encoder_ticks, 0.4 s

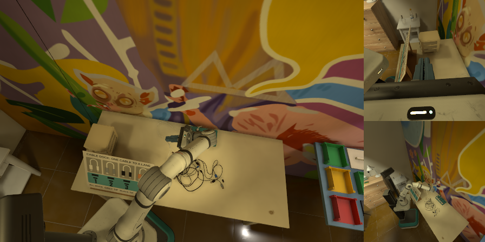R joints 4 28 91 50 101 49, 529 131 1165, -41 78 -47, 88 47 0, 1. Torso joints 511. Base. Camera 173 -166 2194, 41 26 -87, 62 -78 6
2099,2366,3087,2611,3193,2603,1,511,0,0,2048

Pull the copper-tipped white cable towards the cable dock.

2099,2366,3087,2612,3193,2603,0,511,0,0,2048
